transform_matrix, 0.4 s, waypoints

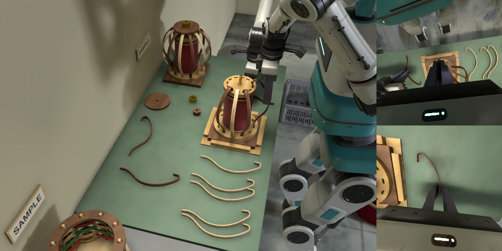R 324 -211 14, 0 0 -100, -20 -98 0, 21. L 282 12 169, -5 1 -100, 14 99 1, 11. Base. Camera 412 1019 958, 10 -73 -68, -99 -13 -1
right matrix: 0.980 -0.197 0.002 0.324 -0.197 -0.980 0.000 -0.211 0.002 0.000 -1.000 0.014; gripper: 0.021
left matrix: -0.989 0.142 -0.049 0.282 0.141 0.990 0.014 0.012 0.050 0.007 -0.999 0.169; gripper: 0.011
base: 0.000 0.000 0.000

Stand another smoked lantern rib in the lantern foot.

right matrix: 0.980 -0.197 0.003 0.324 -0.197 -0.980 0.000 -0.211 0.003 -0.001 -1.000 0.015
left matrix: -0.989 0.142 -0.048 0.281 0.141 0.990 0.013 0.012 0.049 0.006 -0.999 0.155; gripper: 0.000
